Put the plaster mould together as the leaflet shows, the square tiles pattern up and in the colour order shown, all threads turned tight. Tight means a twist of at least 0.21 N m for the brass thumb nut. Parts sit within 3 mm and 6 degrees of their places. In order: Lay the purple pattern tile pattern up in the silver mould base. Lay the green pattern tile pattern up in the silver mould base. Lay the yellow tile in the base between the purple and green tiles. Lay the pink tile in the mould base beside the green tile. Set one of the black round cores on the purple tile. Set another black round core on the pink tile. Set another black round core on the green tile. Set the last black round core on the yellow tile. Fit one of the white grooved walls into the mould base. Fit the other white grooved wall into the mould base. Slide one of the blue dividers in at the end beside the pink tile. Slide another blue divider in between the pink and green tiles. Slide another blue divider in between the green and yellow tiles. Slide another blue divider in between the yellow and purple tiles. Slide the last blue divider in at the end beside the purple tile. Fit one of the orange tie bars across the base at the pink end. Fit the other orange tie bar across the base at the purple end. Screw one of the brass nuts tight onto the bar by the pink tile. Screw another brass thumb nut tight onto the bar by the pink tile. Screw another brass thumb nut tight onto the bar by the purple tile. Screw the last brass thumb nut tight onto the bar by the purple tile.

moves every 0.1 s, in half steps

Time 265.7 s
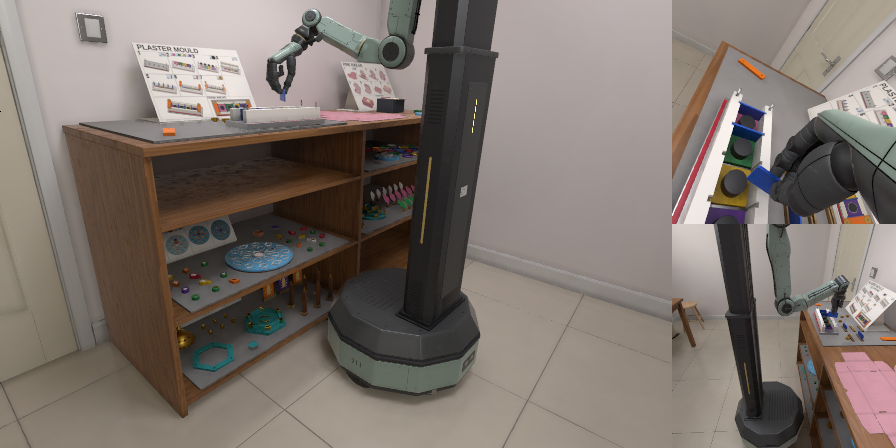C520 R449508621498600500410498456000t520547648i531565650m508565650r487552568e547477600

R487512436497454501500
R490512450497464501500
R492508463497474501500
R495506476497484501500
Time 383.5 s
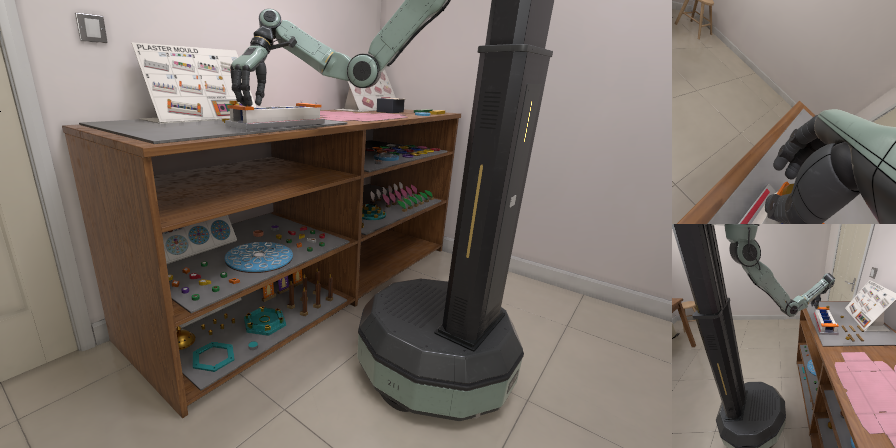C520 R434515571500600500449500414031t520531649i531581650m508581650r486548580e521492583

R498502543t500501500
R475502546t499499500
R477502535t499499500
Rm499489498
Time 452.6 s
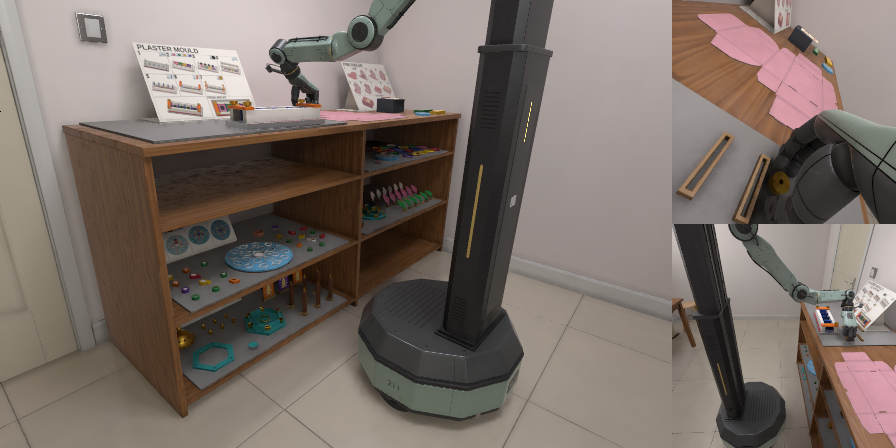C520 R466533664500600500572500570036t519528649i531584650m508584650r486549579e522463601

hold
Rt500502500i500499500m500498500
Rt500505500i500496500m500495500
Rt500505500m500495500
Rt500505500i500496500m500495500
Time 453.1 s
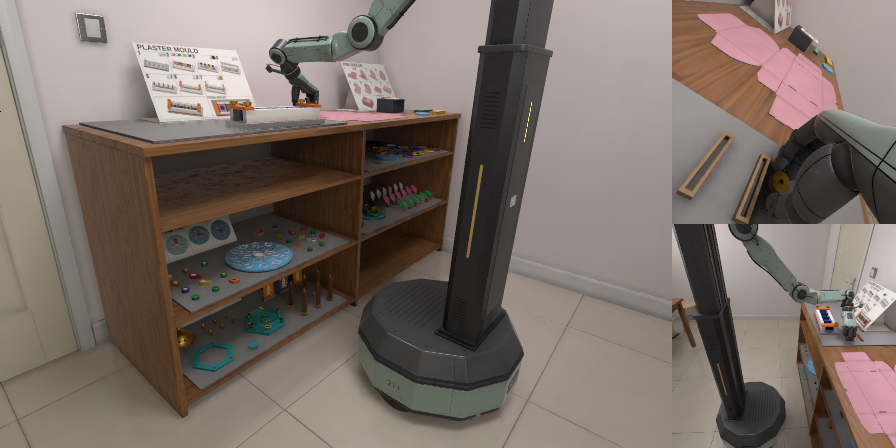C520 R465533664500600500572500570027t519533649i531580650m508579650r486549579e522463601

Rt500504500i500496500m500495500
Rt500504500i500496500m500495500
Rt500504500i500496500m500498500
Rt500500499i500496500m500500499
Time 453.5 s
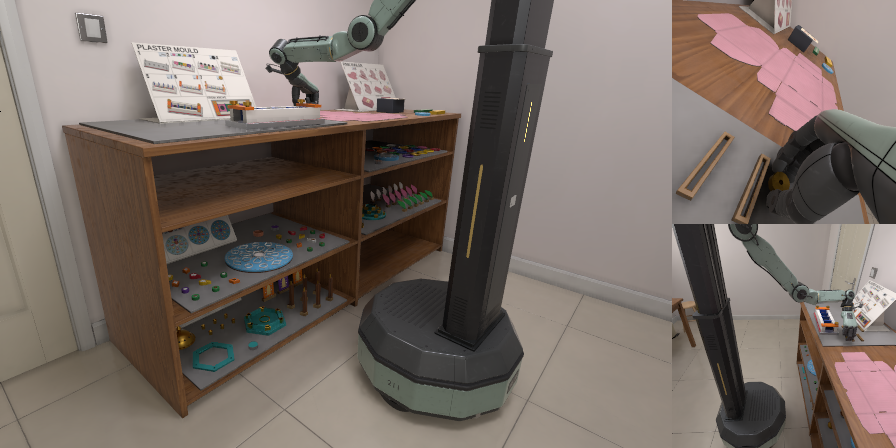C520 R466533664500600500572500570021t520536649i531576650m508576650r486549579e522463601

Rt500502499i499500500m500498499
Rt500507498i499499499m500495498r500500499
Rt501511498i499497499m500494499r500500496
hold
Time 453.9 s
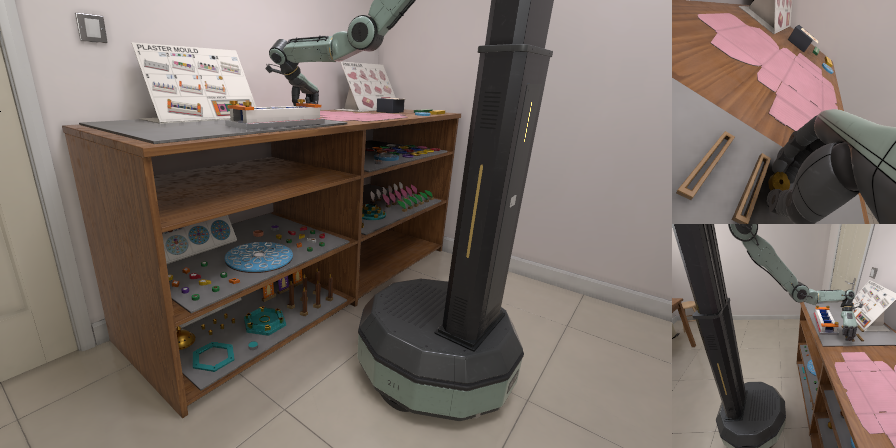C520 R465533664500600500572500570019t520537649i530576650m508575650r486549577e522463601

Ri500496499m500495498r500500496
Rr500500497
Rr500500497
Rt500510497r500501497
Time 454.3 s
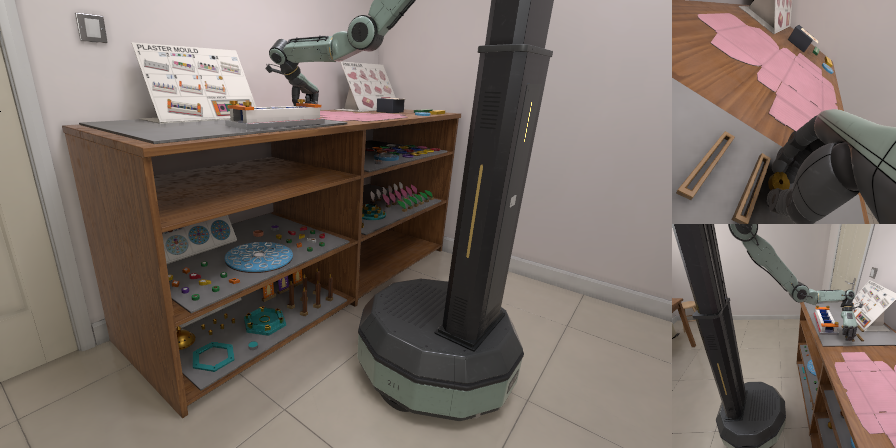C520 R465533664500600500572500570019t520537649i531575650m508574650r486549573e522463601

Rm500495498r500501497
R502498501i499496499r500501497
R502486501m500494498r500501497
R500470500500498500500t501511498i499495499
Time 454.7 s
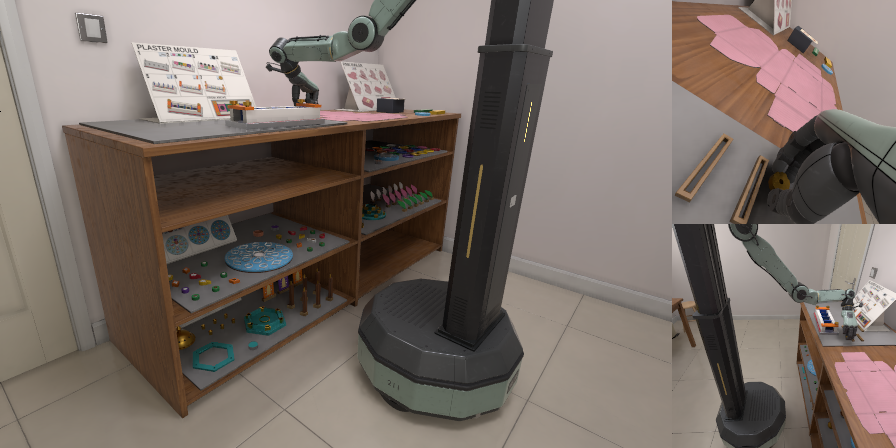C520 R466531664500600500572500570019t519537648i531576650m508575650r486550569e523464601

R500452496500492500500r500501498
R503440490500486500500t501511497r500501499
R506440485500474500500t501512496m500493497
R508446479500464500500
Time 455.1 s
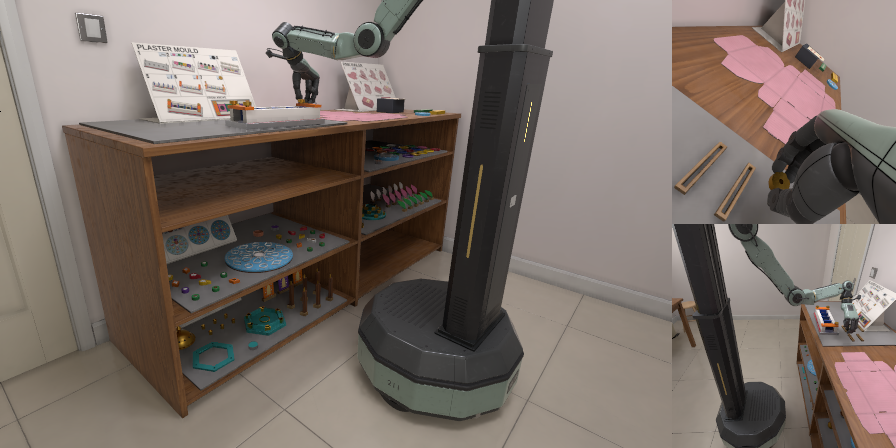C520 R466519662500600500560500580018t519538648i531576650m508575650r486551567e527468598

R511450474498456499500i499494498
R513448470498450499500
R513450470501446498500
R512456468501446498500
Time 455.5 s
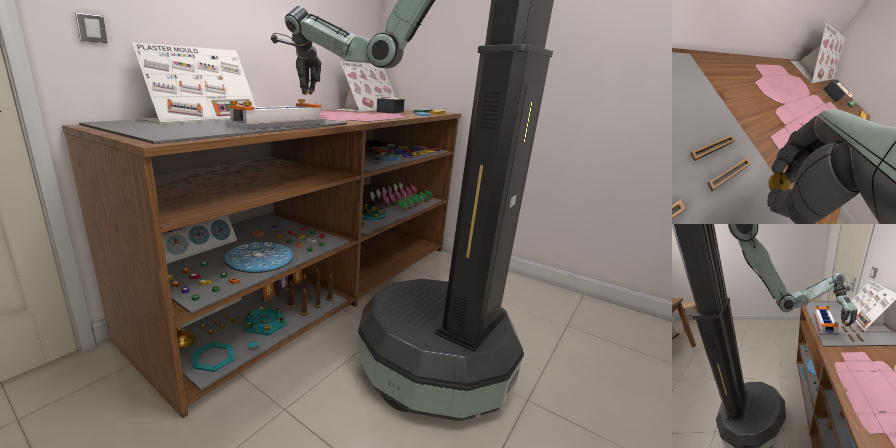C520 R469508656500600500526500597018t519537648i531575650m508574650r486551567e538477591

R512464468500446500500
R511470469500446500500
R511474469500446500500
R511480469500446500500
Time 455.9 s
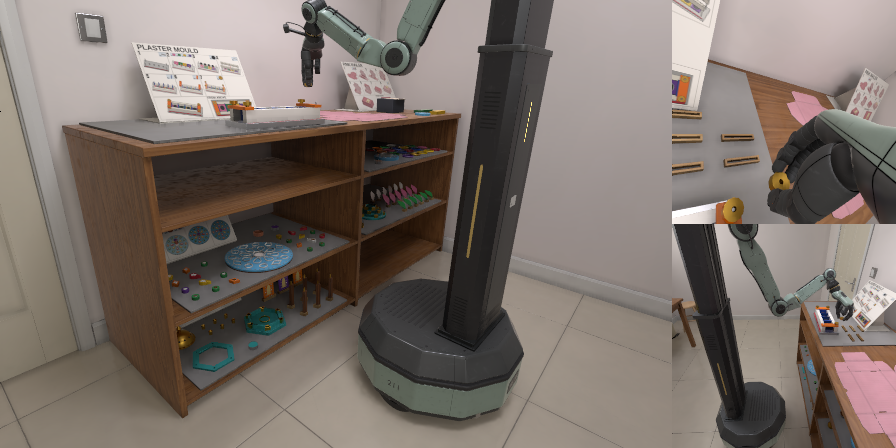C520 R471501649500600501484499599018t519537648i531575650m508574650r486551567e549482587

R514484469499446502500
R514488469497448501500
R513492470498448499500
R511498469500446500500
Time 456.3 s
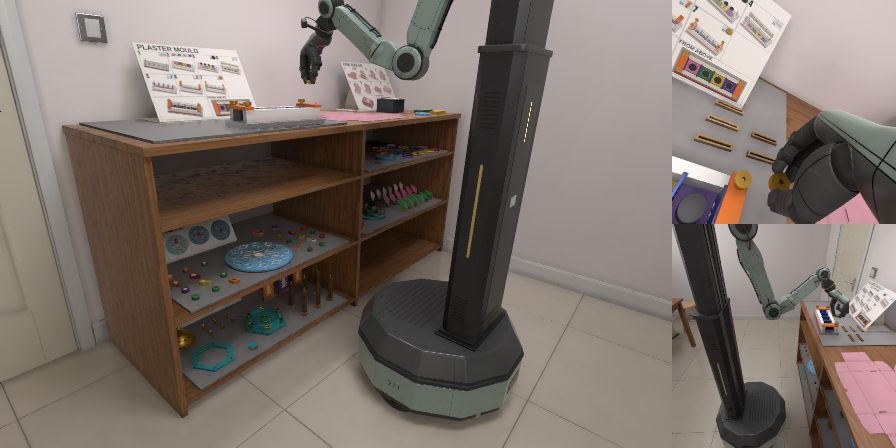C520 R474499642500600501445500584018t519537648i531575650m508574650r486551567e558486584

R511504469499446502500
R513510470497446501500
R513514470498446499500
R513518470500448500500
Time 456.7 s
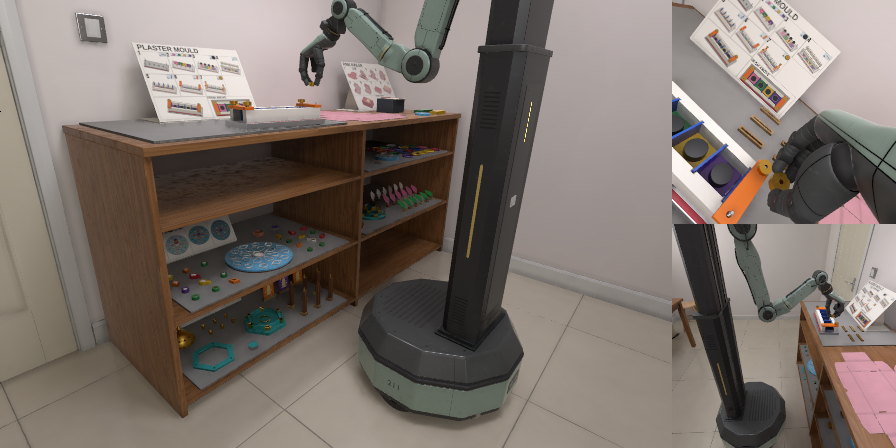C520 R477501635501600501416500554018t519537648i531575650m508574650r486551567e565488582

R513524470499448502500
R511528469497446501500
R512530472498450499500
R510528476500456500500
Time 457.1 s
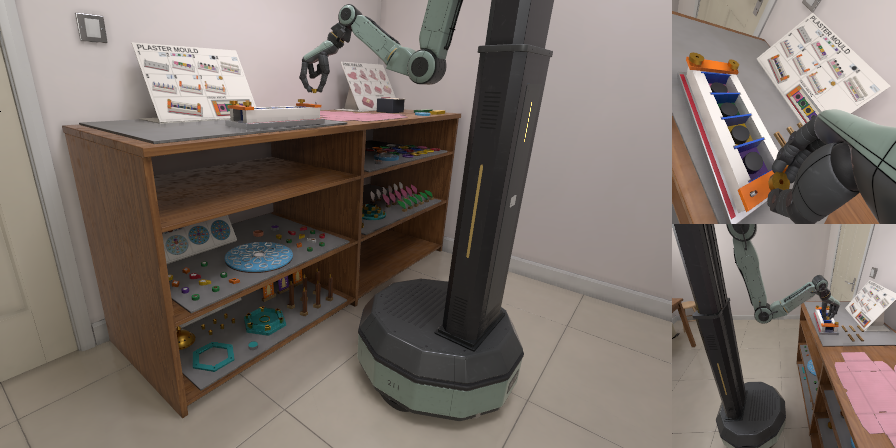C520 R479507628500600501402500518018t519537648i531575650m508574650r486551567e570488581

R508524479498464499500
R506518485498474499500
R505512491497484501500
R502506497
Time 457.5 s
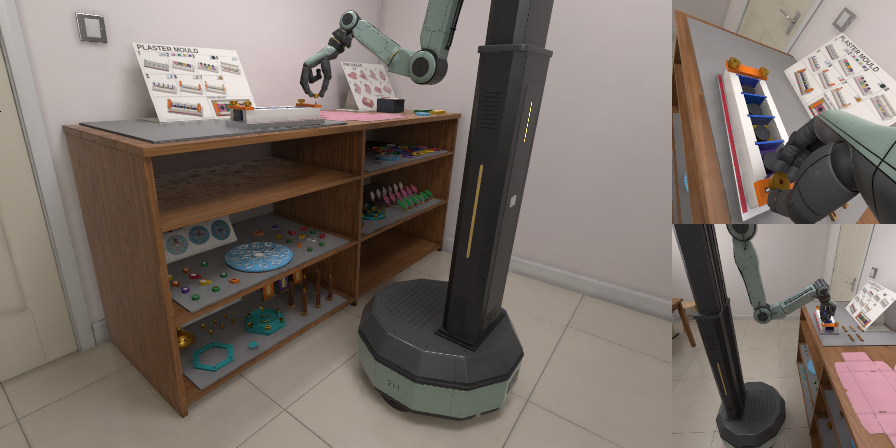C520 R480511625500600500400500500018t519537648i531575650m508574650r486551567e571489581

R500500500500500500500
hold
hold
hold
R500502500
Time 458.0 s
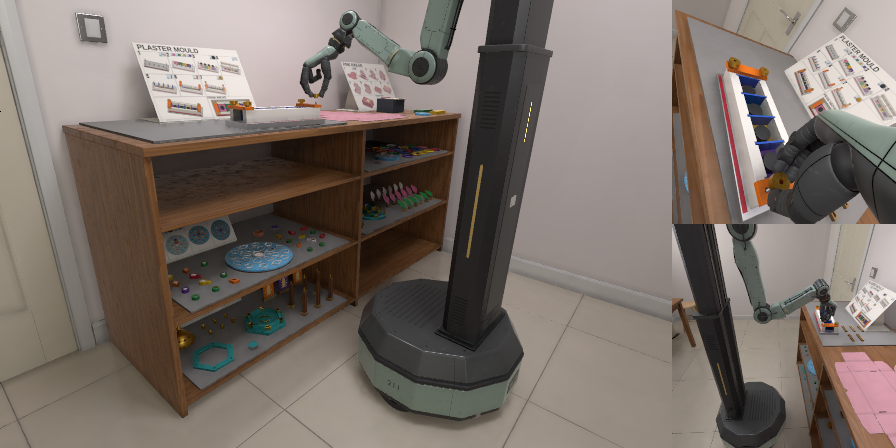C520 R480510625500600500400500500018t519537648i531575650m508574650r486551567e571489581

R500504500
R500508500
R500510500t502512497m499494498
R500510500
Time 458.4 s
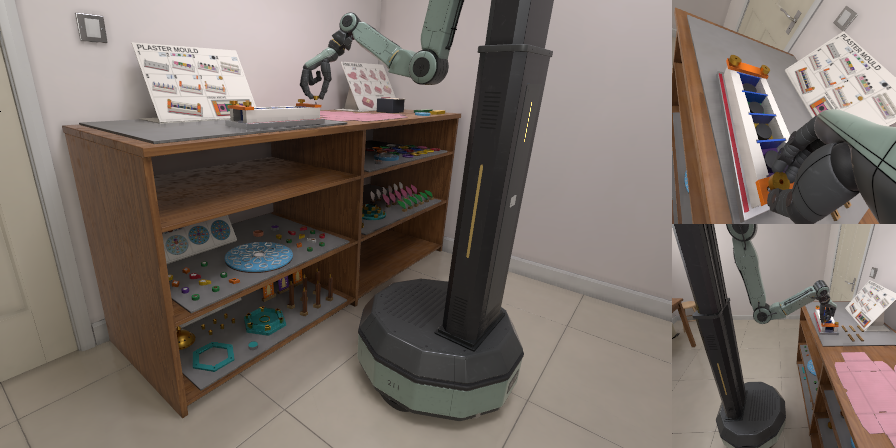C520 R480512625500600500400500501018t520537648i531575650m508574650r486551567e572489580

R500510500
R500512500
R500512500t501508498i500496499m500496499
R500510500
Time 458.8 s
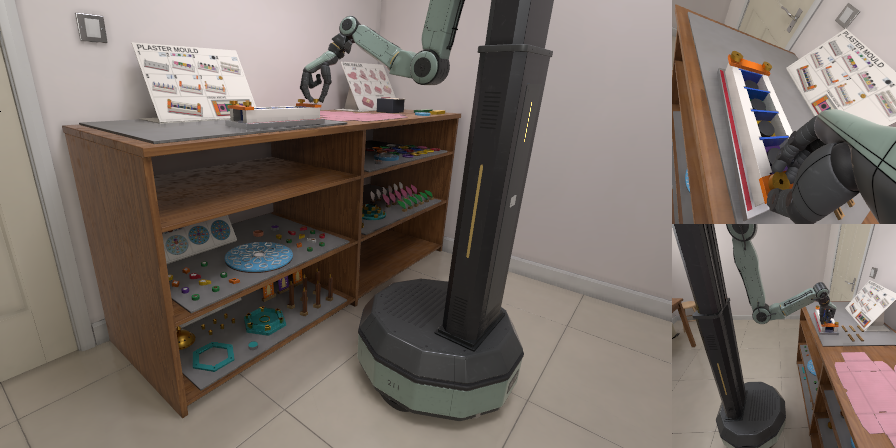C520 R480515625500600500400500501018t520537649i531575650m508574650r486551567e572489579

R500506500
Rt501510498
Rt501512497m500495498
Rt501513497i499495499
R500500500i499495498
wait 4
R500500500
hold
hold
hold
Rt500507498i499497499m500497499
R499502497t500501500i500499500m500499500
Rt500499500i500501500m500501500
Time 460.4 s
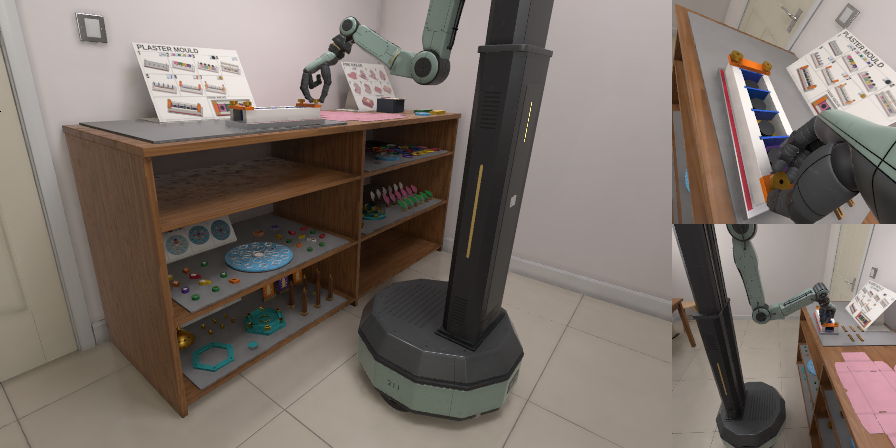C520 R480515625500600500400500501021t520536649i531576649m508575650r486551567e573489579

R499502497
Rt500499500i500501500m500501500
Ri500502500m500502500
Rt501496500i500505500m500505500
Rt500495499m500507499r500498505
Rt500496500m501505500r500499506
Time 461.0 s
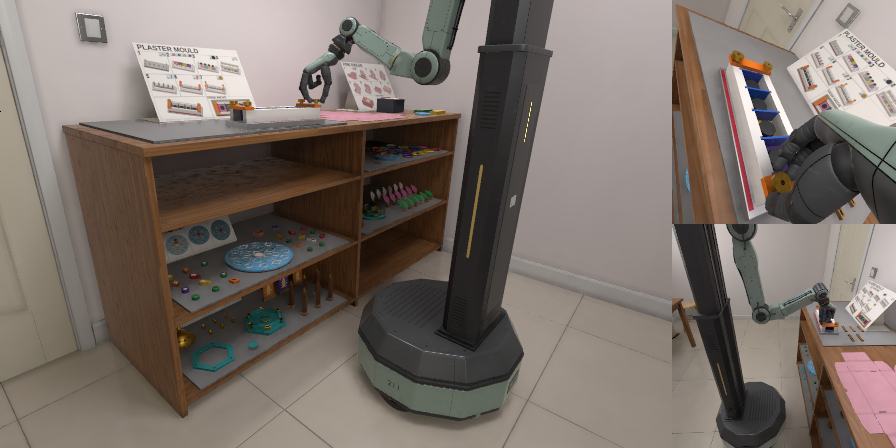C520 R480515625500600500400500501029t520532649i531580649m508580650r486551569e573489579

Rt500499500m501502500r500499506
Rm500499500r500499506
Rm500499500r500499506
R490500501r500499504
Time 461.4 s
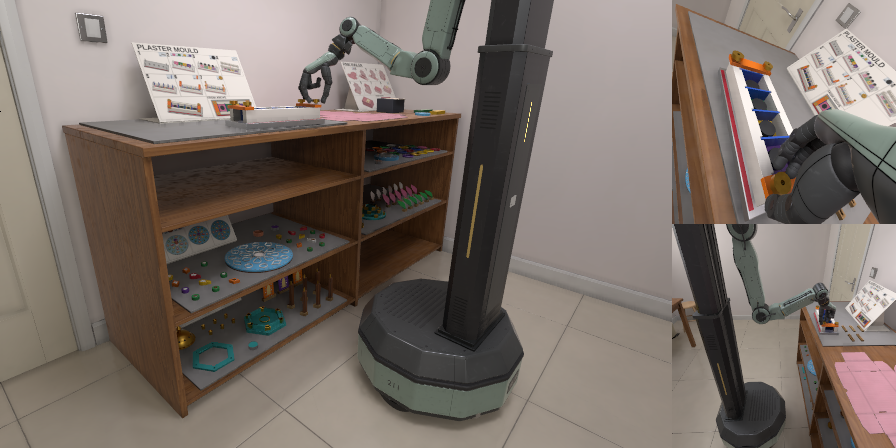C520 R480515625500600500400500500031t520531649i531581649m508581650r486549577e573489579

R474500501
R474500489i499500501r500500501
R493500468t500504499
R514502460t501509499
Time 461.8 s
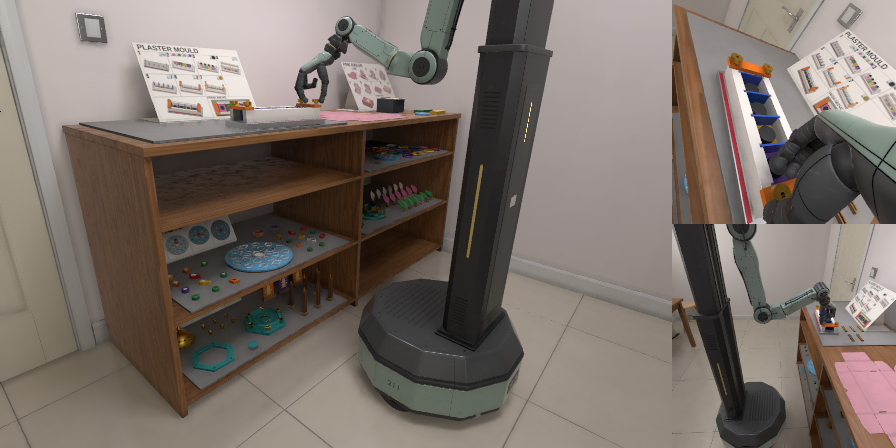C520 R477515622500600500400500500037t519526649i530581650m508581650r486549579e572489579

R531502474t501508499
R537500504t500502500
R534500534t500499500
R518500552
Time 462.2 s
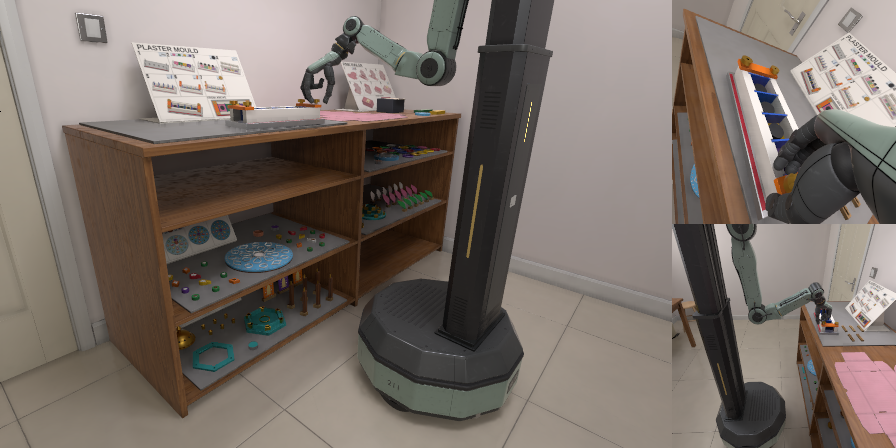C520 R484515621499600500400499500034t520532649i530581650m510589651r486549580e577489576

R498502562m498492498
R484504551i500497499m499488497
R471502529i499493498m500495499
R464498498i499494498m500500501
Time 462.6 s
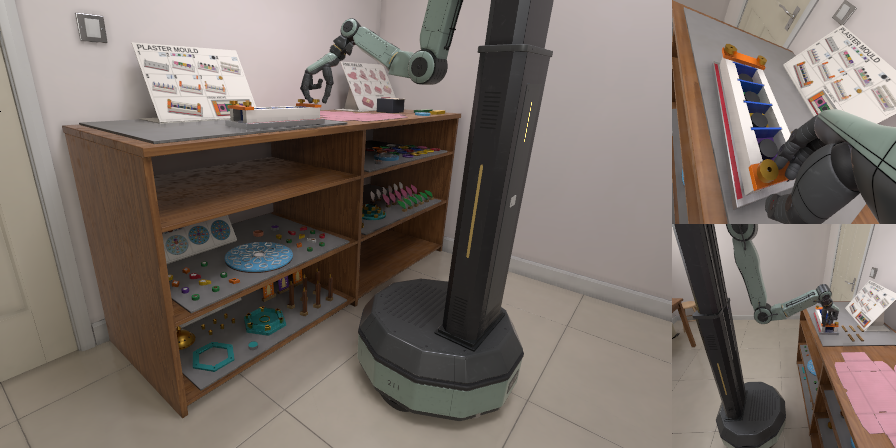C520 R480516631500600500400500500030t519531649i531581650m508579649r486549580e570488582

R468498465i500499500m500502501
R482500448i500501501
R504500442
R521502449t509508500
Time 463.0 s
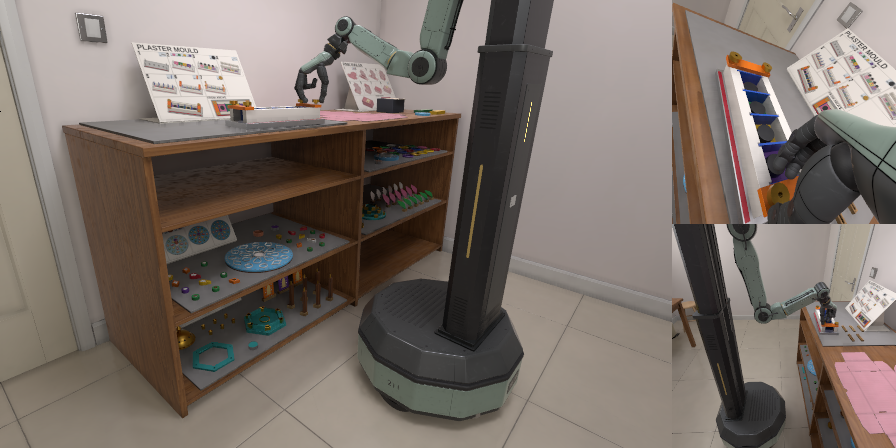C520 R477515623500600500400500500038t515524649i531581650m508581650r486549580e572489579

R531502472t507510500
R537500504t502503500
R532500535t499500500
R517502554
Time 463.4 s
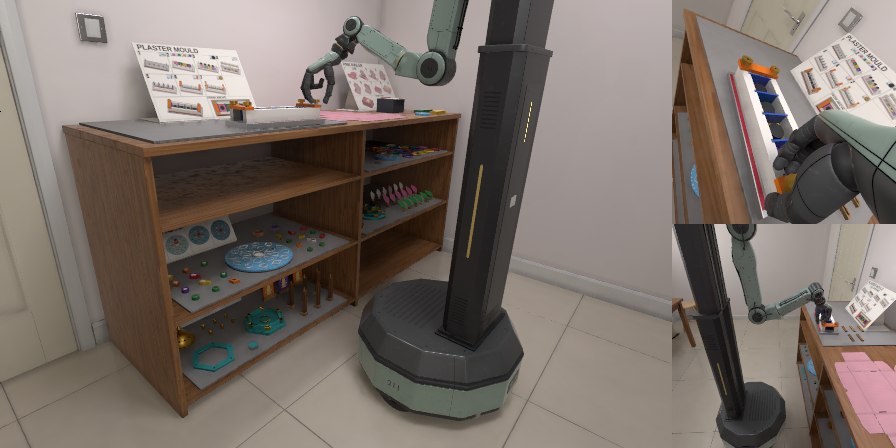C520 R483515621499600500400499500034t521532649i531581650m509589652r486549580e577489576

R498504562t499499500m499492498
R484502551m499489497
R471502529i498493499m500496499
R464500498i499494499m500500499
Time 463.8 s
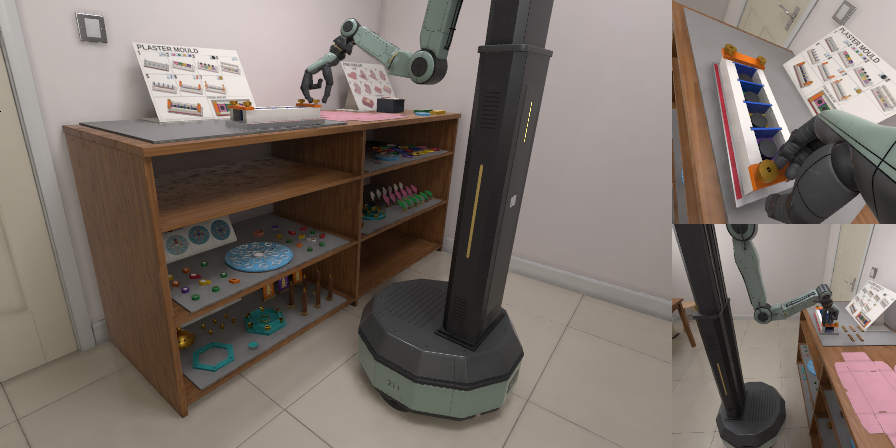C520 R480516631500600500400500500030t520531649i531582650m508579649r486549580e570488582

R468500465i500499500m500502501
R482498448
R504498442i500501500
R521500449t510508500
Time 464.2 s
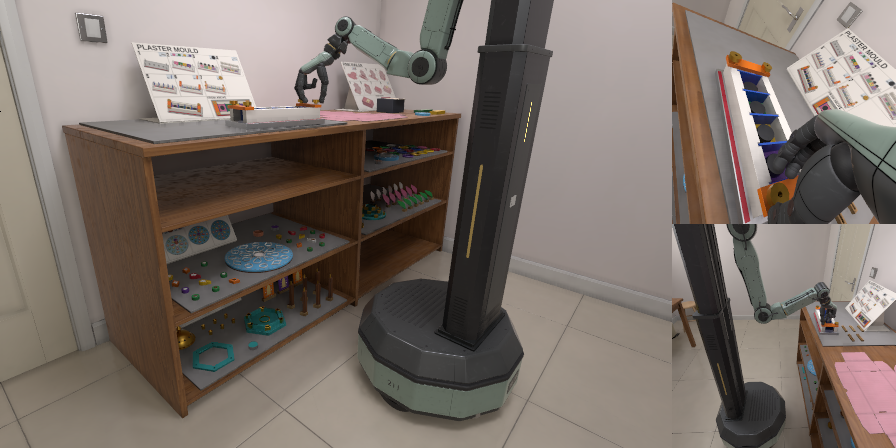C520 R477515623500600500400500500038t514524649i531581650m508582650r486549580e572489579

R532500470t508510499
R537502504t502503500
R531502537t499500500
R517502554m500499499
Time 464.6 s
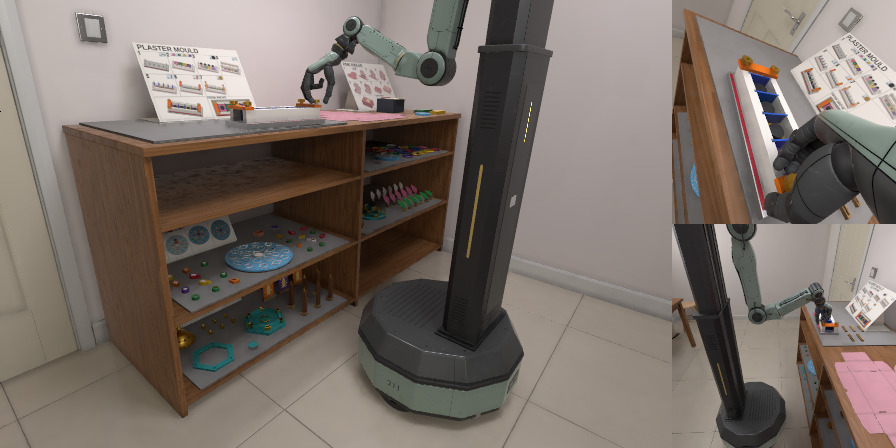C520 R483515621499600500400499500034t521532649i531581650m509589652r486549580e577489576

R499502560t499499500m499492498
R482502550t499499500m499489497
R471502529i498493499m500496499
R466500499i499494499m500499500
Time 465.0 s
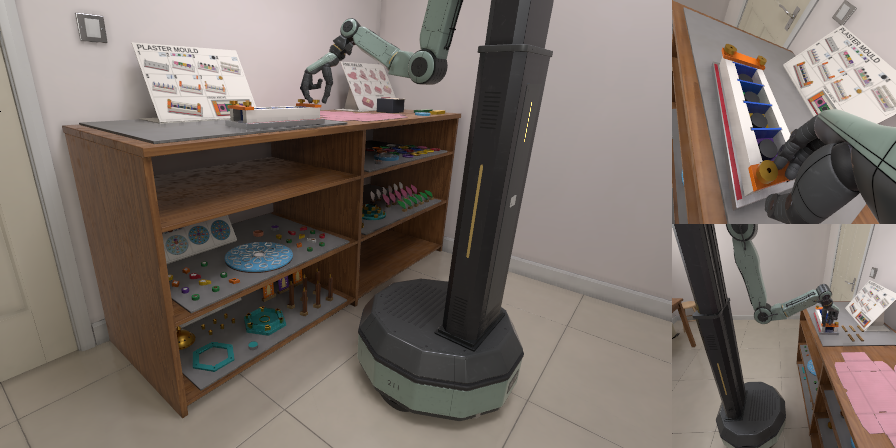C520 R480516631500600500400500500030t520531649i531582650m508580649r486549580e570488582

R469500466i500499500m500502501
R482498448
R504498442i500501500m500501500
R519500448t509507500i500501500
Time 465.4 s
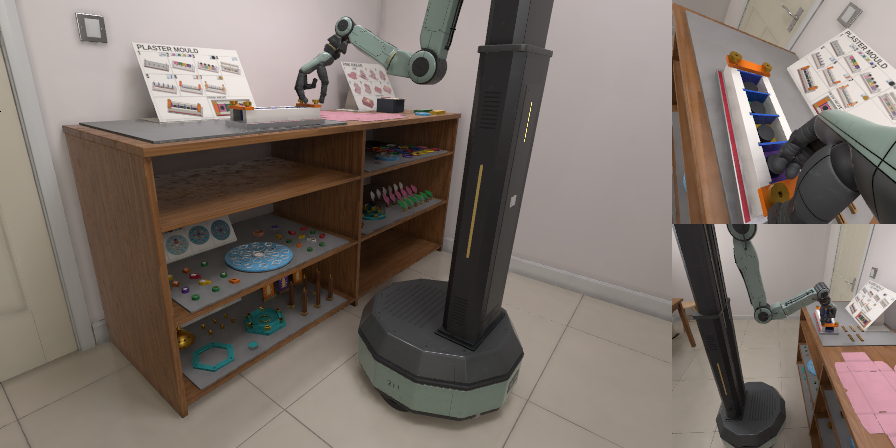C520 R477516623500600500400500500038t514524649i531580650m508581650r486549580e572489579

R531502472t508510499
R536502505t502503499
R532500535t499500500
R521500543
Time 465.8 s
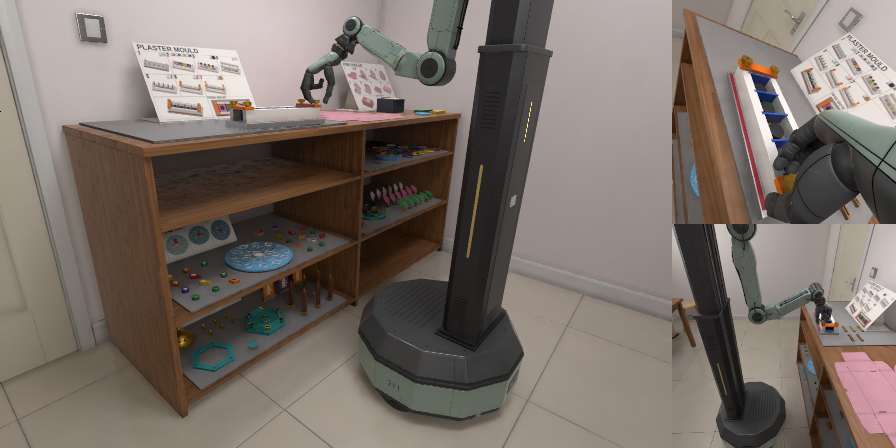C520 R483515621499600500400499500034t521532648i531581650m509589652r486549580e577489576

R513502529m499492498
Rm499488497
Ri499495499m499487497
Ri499494499m499485496
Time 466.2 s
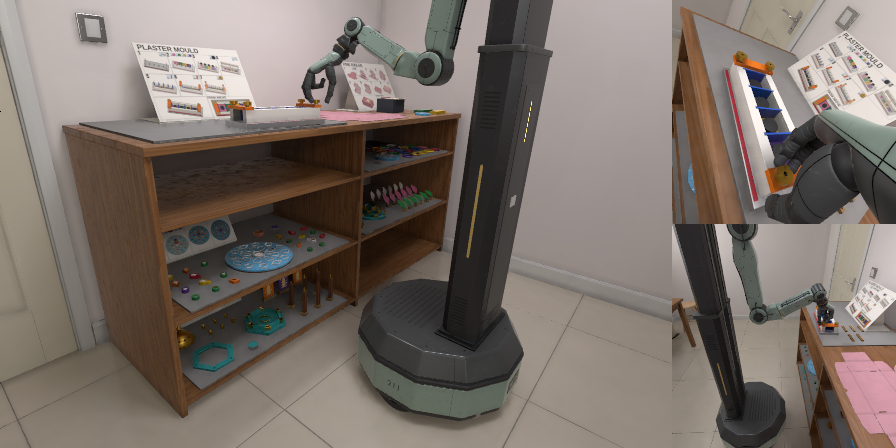C520 R484515625499600500400499500038t520531649i532586651m508590652r486549580e576489577

R504504514i498493499m499484496
R496504535i498492498m500483495
R485502542i498490498m500485495
R472502528i498488498m500497499
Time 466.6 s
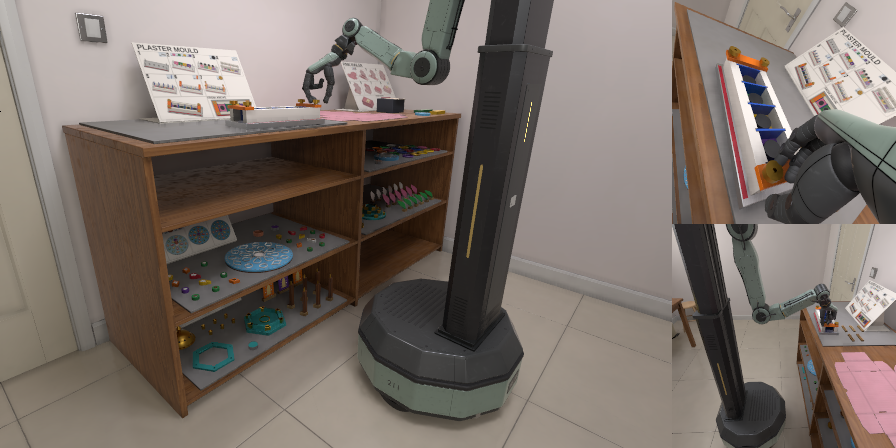C520 R482516630500600500400500500028t520531649i531584650m508573647r486549580e572489581

R464500498i499491498m500506502
R468500467i500501500m501509503
R482498448i501505501
R504500442
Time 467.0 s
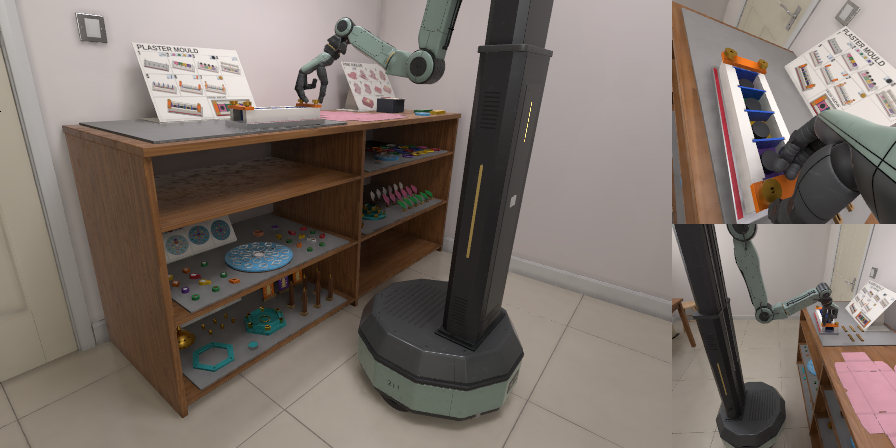C520 R476516626500600500400500501036t511525649i530579649m508580649r486549580e570488581

R520500447t510507500
R531500472t508510499
R536502505t502503499
R532500535t499500499
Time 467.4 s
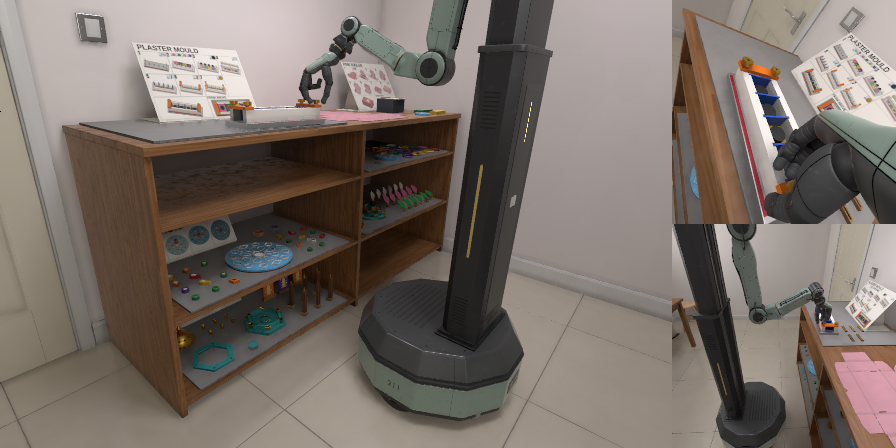C520 R482516619500600501400500501029t521533649i531581650m509582650r486549580e577489576

R518500552t498499500
R498504562t499499500m498492498
R484504551m498489498
R471502529i498493499
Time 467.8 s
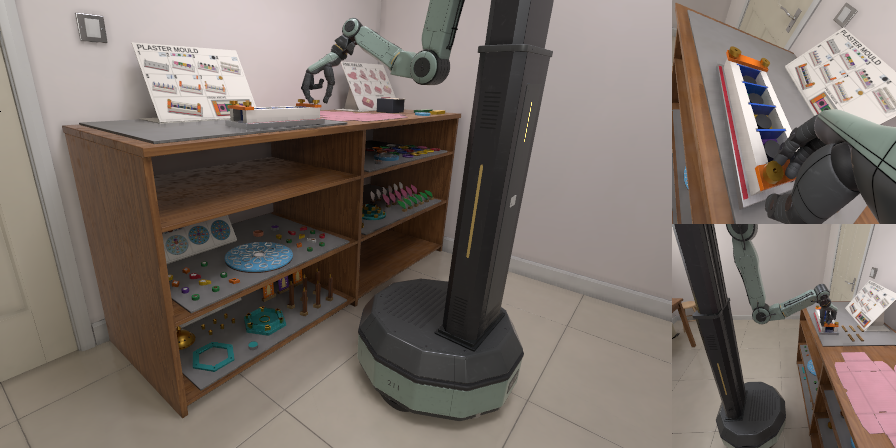C520 R482516630500600500400500500032t520532648i532585650m508581650r486549580e572489581

R465500500i498494499m501500500
R468500467i500499500m501502500
R483498446i500501500
R502498441
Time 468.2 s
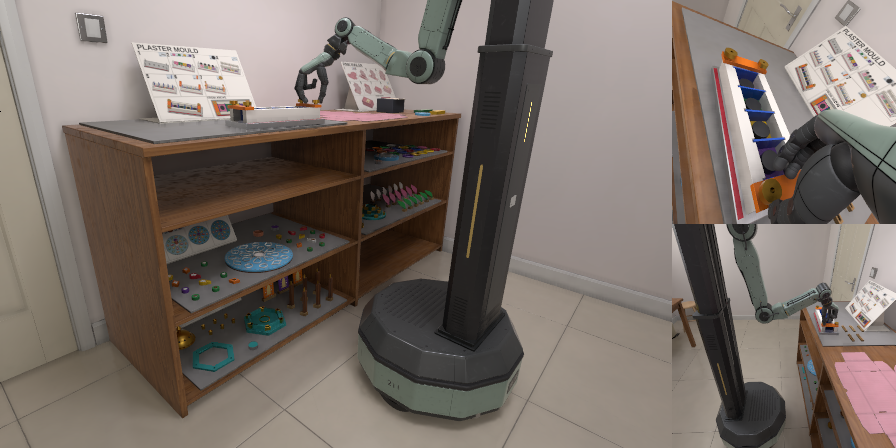C520 R476516626500600500400500501037t512525648i531580650m509581650r486549580e570488581

R519500448t509507500
R532500473t507510500
R537502504t502503500
R531502534t499500500
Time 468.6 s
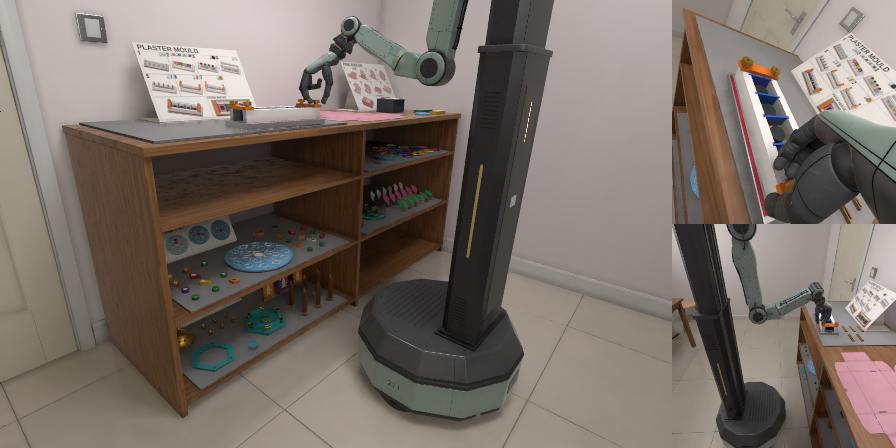C520 R482516619500600501400500501030t521533649i530581650m509582650r486549580e577489576

R517500554
R498502562m498492498
R484504551m498489498
R471502529i498493499
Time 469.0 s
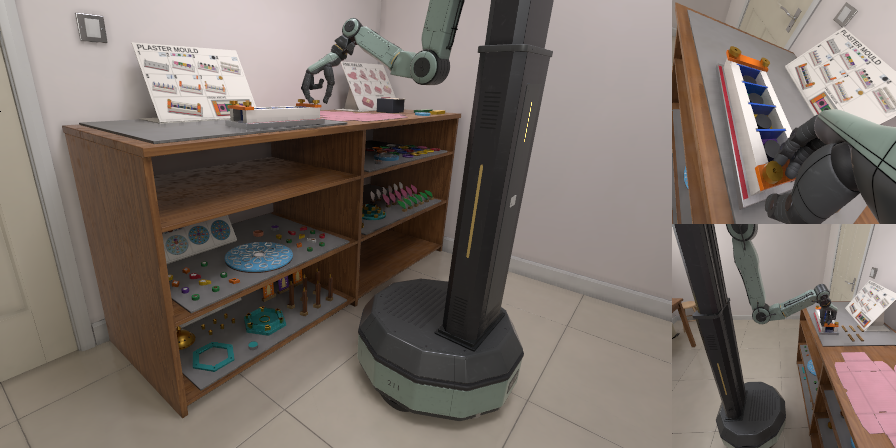C520 R482516630500600500400500500032t520532649i531585650m508581650r486549580e572489581

R464498498i499494499m501500500
R468498465i500499500m501502500
R482500448
R504500442
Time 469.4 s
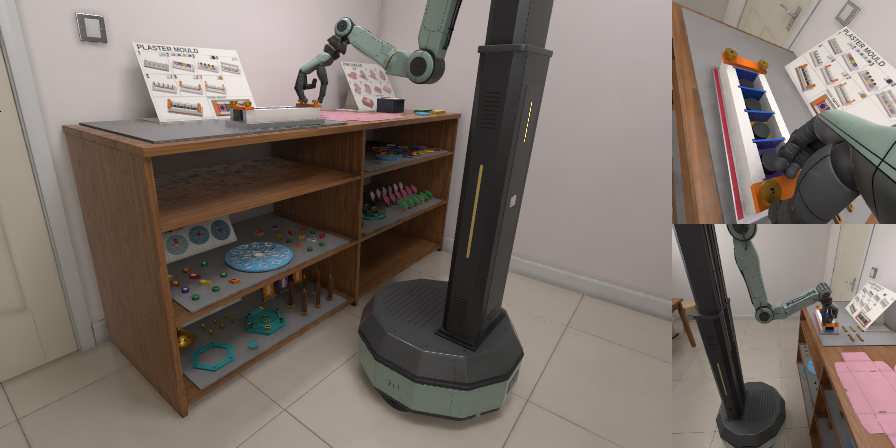C520 R476516626500600501400500501037t511525649i530580650m509581650r486549580e570488581

R521500449t510508500
R531500472t508510499
R537502504t502503500
R532502535t499500500
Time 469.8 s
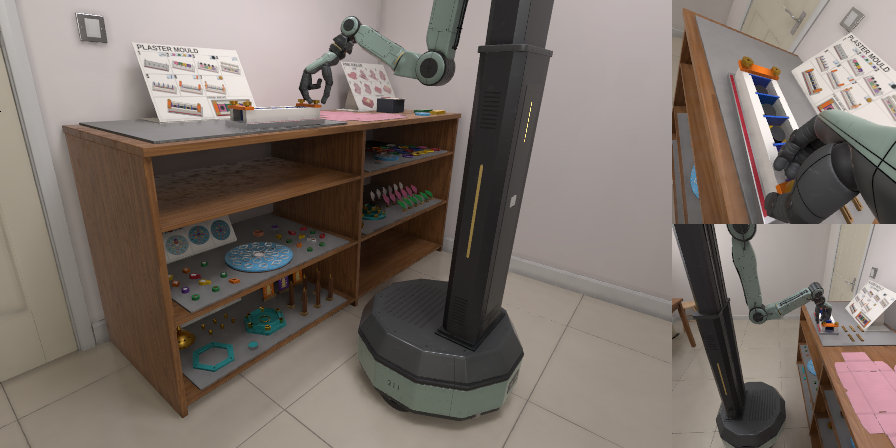C520 R482516619500600501400500501030t521533649i530580650m509582650r486549580e577489576

R518502552
R498502562t499499500m498492498
R484502551m498489498
R471502529i498493499
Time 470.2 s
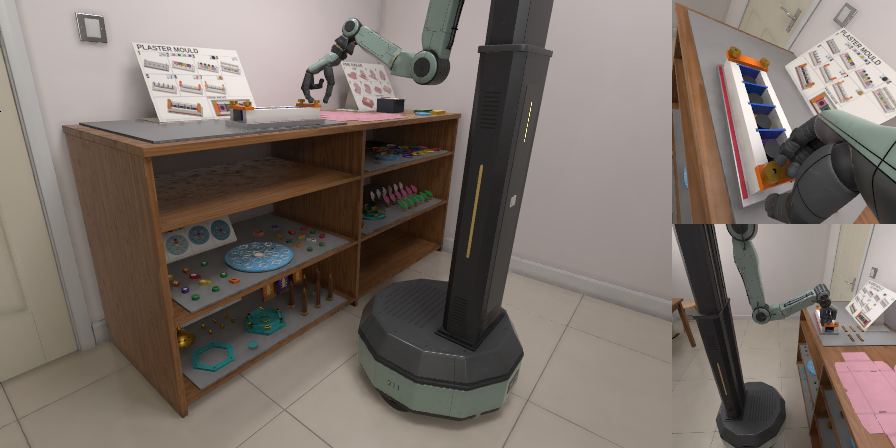C520 R482516630500600500400500500032t520532649i531585650m508581650r486549580e572489581

R464500498i499494499m500499500
R466500466i500499500m501501500
R482500448i500501500
R504500442m500501500
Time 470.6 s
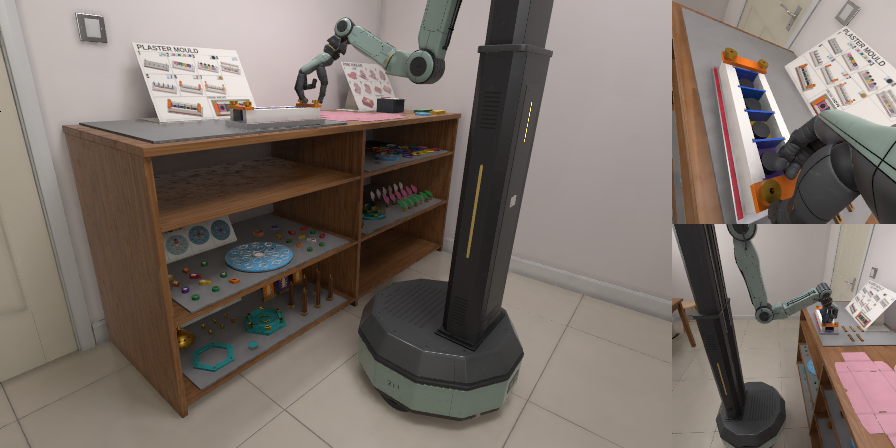C520 R476516626500600500400500501037t511525649i530580650m508580650r486549580e570488581

R521500449t510508500
R532500470t508510499
R536500502t502503499
R532500535t499500500
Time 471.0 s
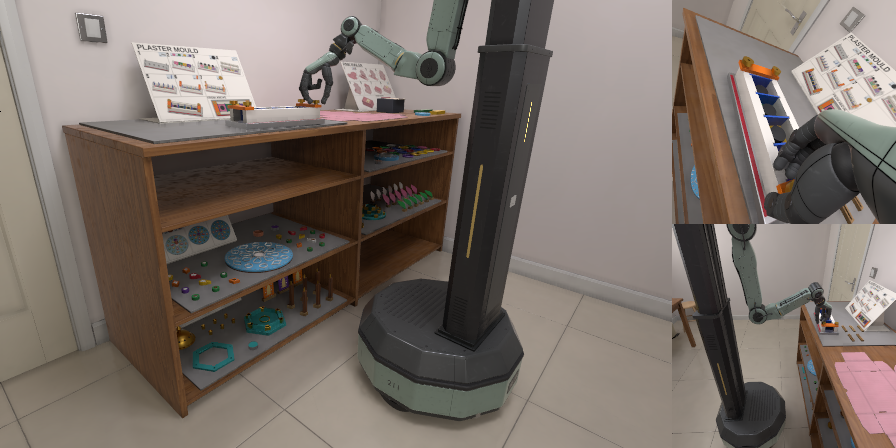C520 R482516619500600501400500500029t522533648i530581650m508581650r486549580e577489576

R521502543t498498500
R513504529
Ri500499500m499488497
R509502505m499487497
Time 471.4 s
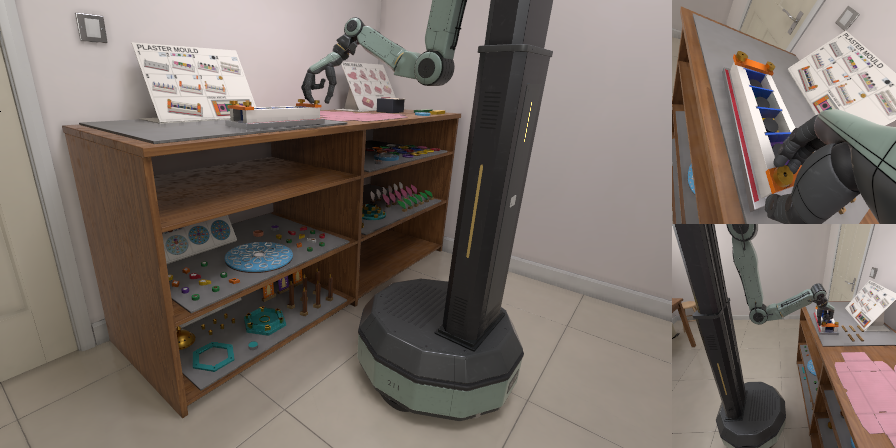C520 R484515625499600500400499500038t520531648i532585650m508590652r486549580e576489577

Ri499495499m500485496
R504504514i499493499m500484496
R496504535i498492499m500483496
R485502542i498491499m500485496
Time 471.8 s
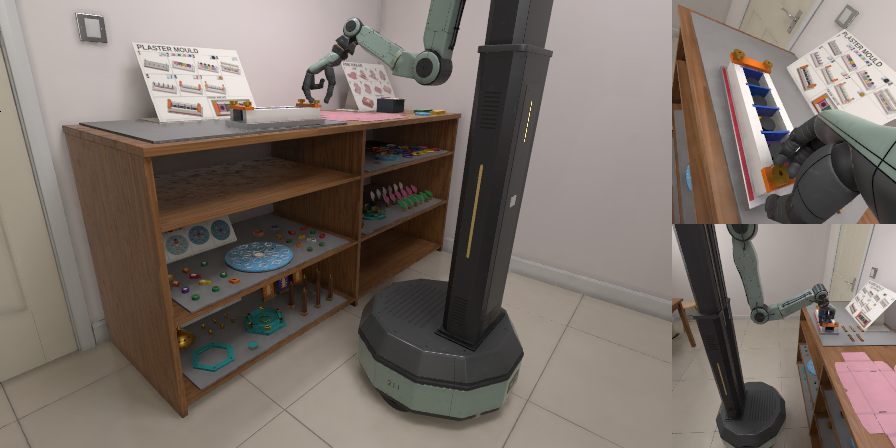C520 R483516628499600500400499500032t520531648i532587651m508577649r486549580e574489579

R472502528i497489498m500496498
R466500499i499491498m500506501
R475500467i500501500m500509503
R490500450i501504500
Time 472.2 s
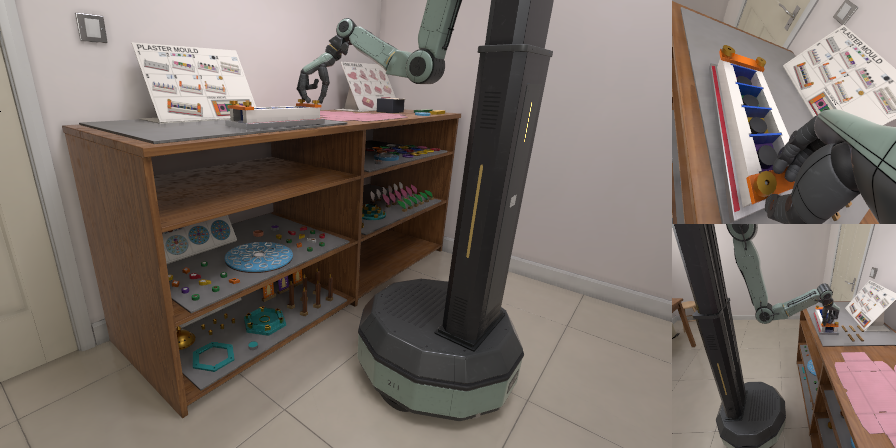C520 R477516628500600500400500501028t518530648i530576649m508578649r486549580e570488582

R505500447i501505501
R515500458t506506500
R524500479t505507500
R527500505t501502500
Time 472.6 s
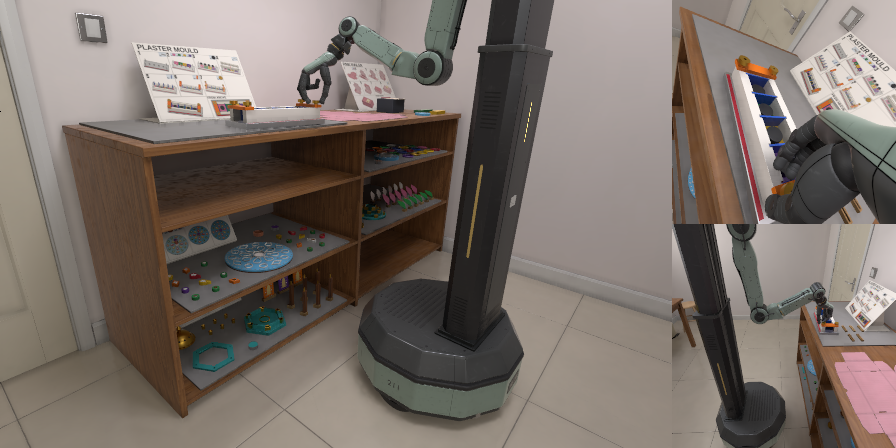C520 R480516620500600500400500501030t520532649i531581650m508581650r486549580e575489577

R523500528
R514500543t499499500
R499502548m500494498
R487502541m500493498
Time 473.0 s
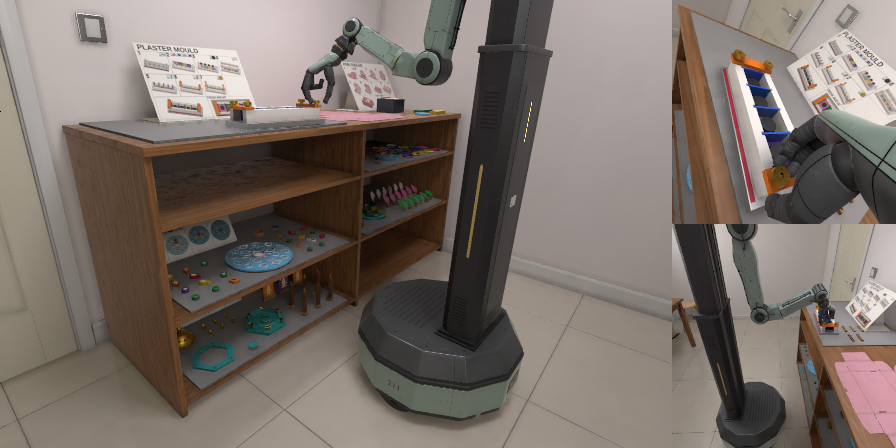C520 R482516627499600500400499500033t520532649i532585651m508582650r486549580e574489579

R477502523i498495499m500498499
R472500500i499496499
R477498472i500499500m500501500
R489498456
